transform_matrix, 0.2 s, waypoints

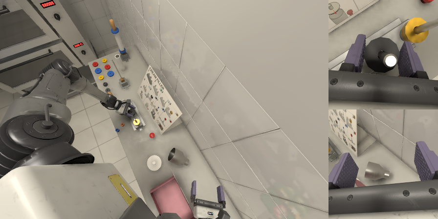R 251 -155 394, 77 54 -35, 57 -82 0, 94. L 267 435 125, 37 -57 -73, -84 -54 0, 54. Base. Head 45 69. Camera 200 39 1010, 26 26 -93, 71 -71 0
right matrix: 0.284 0.571 0.770 0.251 0.198 -0.821 0.535 -0.155 0.938 0.001 -0.347 0.394; gripper: 0.094
left matrix: 0.395 -0.842 0.367 0.267 -0.616 -0.540 -0.574 0.435 0.681 0.000 -0.732 0.125; gripper: 0.054
base: 0.000 0.000 0.000
head: 0.784 1.200

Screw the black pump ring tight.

right matrix: 0.285 0.571 0.770 0.251 0.198 -0.821 0.536 -0.155 0.938 0.000 -0.347 0.395
left matrix: 0.306 -0.909 0.284 0.266 -0.665 -0.417 -0.619 0.436 0.681 0.000 -0.732 0.125; gripper: 0.050
head: 0.782 1.200
